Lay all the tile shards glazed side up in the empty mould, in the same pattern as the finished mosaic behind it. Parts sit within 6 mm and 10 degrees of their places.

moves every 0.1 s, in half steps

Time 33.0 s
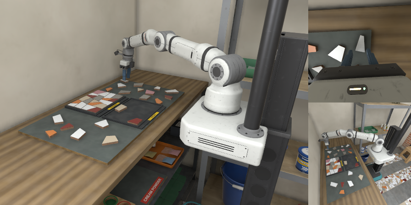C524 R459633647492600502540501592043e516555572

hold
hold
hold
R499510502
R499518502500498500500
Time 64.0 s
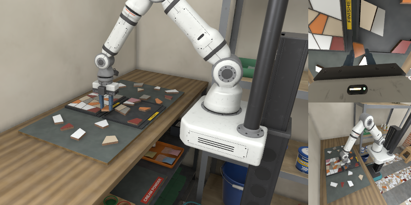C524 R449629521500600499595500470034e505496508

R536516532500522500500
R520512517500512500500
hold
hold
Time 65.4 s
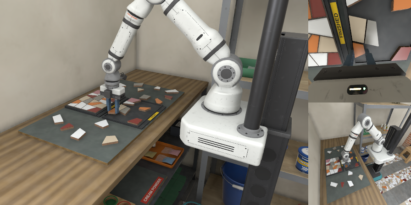C524 R456635527501600501590500456034e504498512

R500508500500500500510
R500502500500500500505
hold
hold
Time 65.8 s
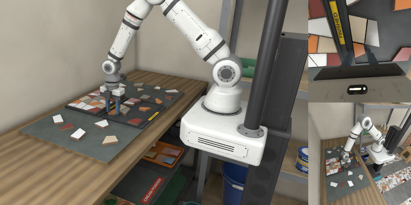C524 R456636527501600501590500456039e504498512

hold
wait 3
R503492500
R500484497500498500500
R487474490500490500500
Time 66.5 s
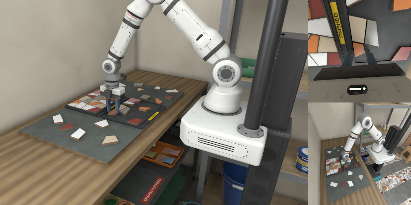C524 R456634527501600501590500457039e504497512

R471470478500478500500
R441474455500454500500
R415482433500432500522
R396492419498420499500
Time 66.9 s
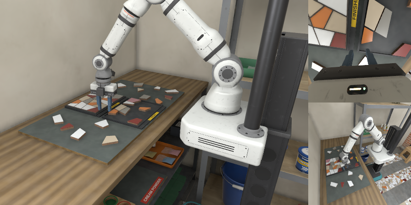C524 R447629520500600501598500479039e502498505

R390498414498416499500
R390508414499414502500
R393514416499416502500
R407518427499426502500
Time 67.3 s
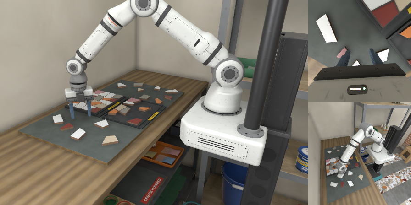C524 R422630500501600500588499547061e491510496

R426518442499442502500
R455516463499464502500
R476510482499482502500
R489504494499492502500
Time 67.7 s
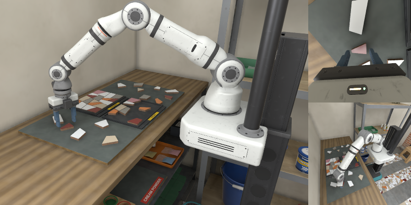C524 R411634491500600500571500571061e486519491

R498502499500498500500
hold
hold
hold
R500506500
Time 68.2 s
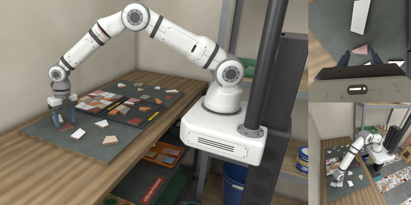C524 R410634491500600500570500572061e485520491

R500514500500502500500
R500518500
R500514500
R502508501
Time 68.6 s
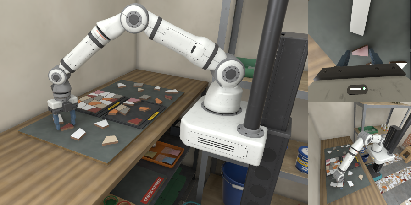C524 R410637491500600500570500571061e484522491

R502504501500500500485
hold
hold
hold
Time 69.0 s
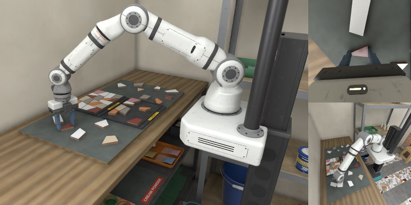C524 R410638491500600500570500571051e484522491

R501498498
R501488498
R503474502500502500492
R515460514500510500500
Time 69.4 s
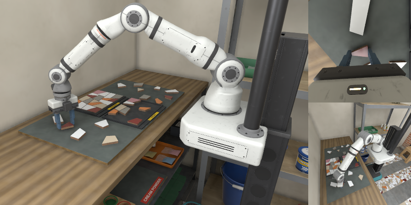C524 R411636491500600500571500571051e485520491

R530452530500520500500
R556456555500534500500
R578466576500546500500
R591482589500554500500
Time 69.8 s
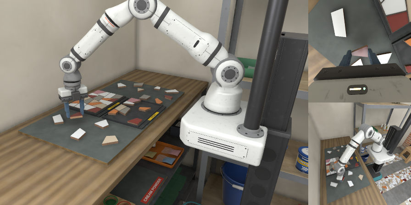C524 R421627502500600500585500552051e493508497

R593494593501558498500
R594500594501560498500
R594500594501560498500
R595500593500558500500
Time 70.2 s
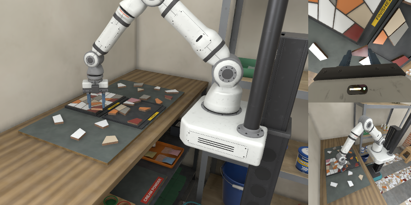C524 R441626521500600500599500512051e502498507

R594502591500558500500
R594508591500558500500
R591514589501556498500
R578520576501548498500
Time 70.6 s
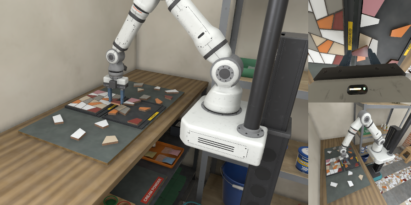C524 R461628541500600500595500470051e511494519

R560520560501538498500
R538516539500524500500
R520512520500512500500
R508506506
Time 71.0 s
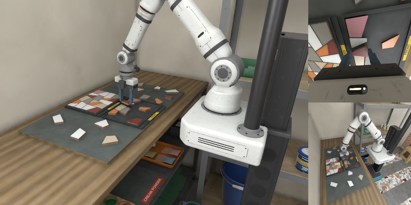C524 R469631550500600500588500452051e514494525

hold
hold
hold
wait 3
R500504500500502500500
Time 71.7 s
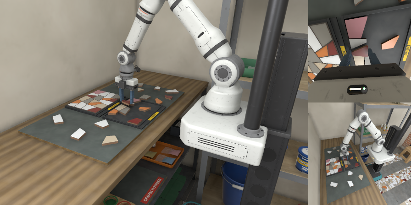C524 R470632550500600500587500451051e514494525

R497508500
R497512500
R500514500
R501510498
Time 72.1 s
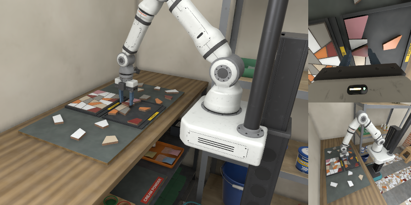C524 R470634550500600500587500451051e512496526

R500506500
R500502500
hold
hold
R500500500500500500510
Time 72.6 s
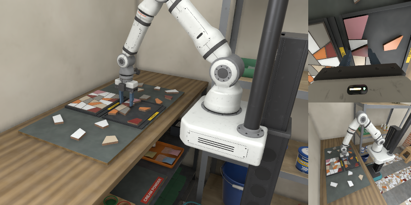C524 R470635550500600500587500451051e512496526

R500500500500500500505
hold
hold
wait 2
R500494500
